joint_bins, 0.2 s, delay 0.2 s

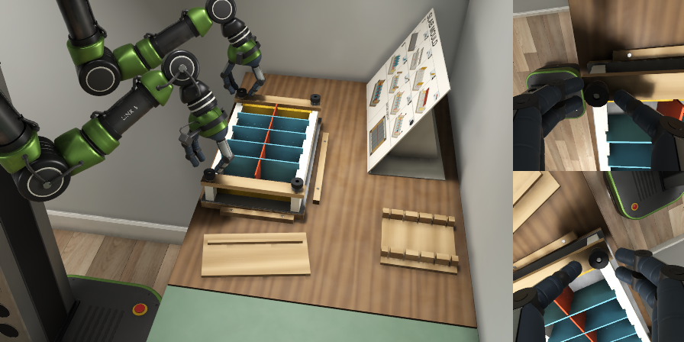R joints -42 9 109 -32 -98 -127, 444 40 989, -7 3 -100, -93 36 7, 36, tips 0 -27 145, 12 27 147, -12 26 147. L joints 30 0 115 23 -87 143, 451 398 961, -7 2 -100, 98 -18 -7, 33, tips 0 26 145, 12 -24 146, -12 -25 146. Torso joints 711. Base. Camera 737 -955 1833, -14 75 -64, 98 18 0

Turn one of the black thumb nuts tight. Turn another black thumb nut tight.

128 128 128 128 128 128 74 128 128 128 128 128 128 128 128 128 128 127 128 128 129 128 41 128 125 126 128 129 126 128 129 126 128 128 128 128
